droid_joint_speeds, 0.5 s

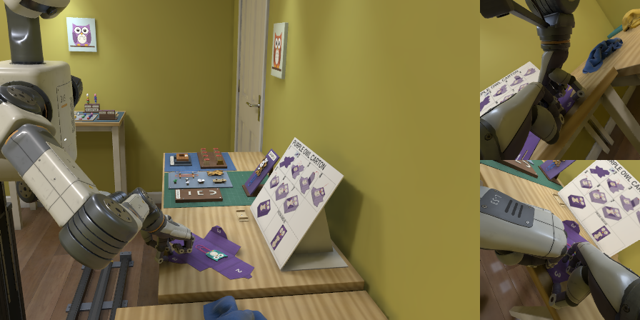R joints 55 46 -100 125 9 -59 72, 400 -79 3, 5 3 -100, 87 50 6, 29, tips 15 16 107, 16 77 107, 6 44 74, -10 40 66, -21 39 60. L joints -22 7 -34 116 -6 -20 0, 381 -48 9, 49 -34 -80, -67 44 -60, 0, tips 21 -44 80, 17 -50 125, 6 -44 74, -10 -40 66, -22 -39 60. Torso joints 723. Base. Camera 389 -1114 593, 16 94 -28, 99 -16 3

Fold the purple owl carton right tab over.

[0.02, -0.03, 0.02, -0.04, 0.04, 0.01, -0.02, 0.71, 0.000, 0.000, 0.000, 0.000, 0.000, 0.000, 0.000, 0.000, 0.000, 0.000, 0.000, 0.000, 0.000, 0.000, 0.000, 0.00, -0.01, 0.00, 0.00, 0.00, 0.00, 0.00, 1.00, 0.000, 0.000, 0.000, -0.001, 0.001, -0.002, 0.000, 0.000, 0.000, 0.000, 0.000, 0.000, 0.000, 0.000, 0.000, 0.000, 0.000, 0.000, 0.000]
